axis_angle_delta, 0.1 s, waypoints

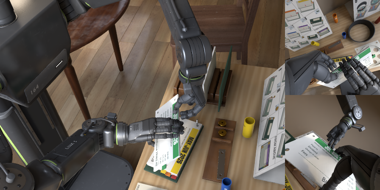R 509 6 170, 62 36 -69, 62 32 72, 81, tips 12 -19 99, 17 96 100, 3 94 102, -11 94 100, -24 88 86. L 530 50 228, -56 -32 -76, -66 -38 65, 13, tips 12 -27 104, 19 -53 105, 5 -53 105, -8 -34 54, -18 -33 49. Base. Camera 778 -466 915, -39 57 -72, 88 46 -12

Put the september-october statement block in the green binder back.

right position: -0.6 2.4 -2.4; rotation: -0.26 0.86 -0.44 18.7; thumb: 0.0 0.3 0.1; index: 0.0 -0.7 0.3; middle: 0.0 -0.1 0.0; ring: 0.0 -0.4 0.1; little: 0.0 0.1 0.0
left position: -0.1 12.1 -0.2; rotation: 0.29 -0.84 -0.45 14.9; gripper: 1.4; thumb: 0.0 0.0 0.0; index: 0.0 0.0 0.0; middle: 0.0 -0.1 0.0; ring: 0.0 0.0 0.0; little: 0.0 0.0 0.0
base: 0.1 0.0 0.0
